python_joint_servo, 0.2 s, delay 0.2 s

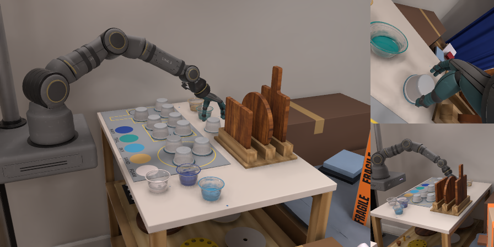R joints -31 63 -27 64 16 23 11, 667 138 52, 0 -7 -100, 100 -1 0, 68, tips 13 -1 105, 20 79 105, 6 80 106. Torso joints 539. Base. Camera 53 -1148 616, 33 86 -38, 93 -36 0
arm.servo_j([-0.534, 1.094, -0.474, 1.118, 0.279, 0.396, 0.197])
arm.gripper.move(0.068)
arm.move_thumb(0.013, -0.001, 0.105)
arm.move_index(0.020, 0.079, 0.105)
arm.move_middle(0.006, 0.080, 0.106)
torso.move(0.539)
base.move(0.000, 0.000, 0.000)

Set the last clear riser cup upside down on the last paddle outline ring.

arm.servo_j([-0.530, 1.140, -0.467, 1.103, 0.283, 0.366, 0.206])
arm.move_index(0.020, 0.080, 0.105)
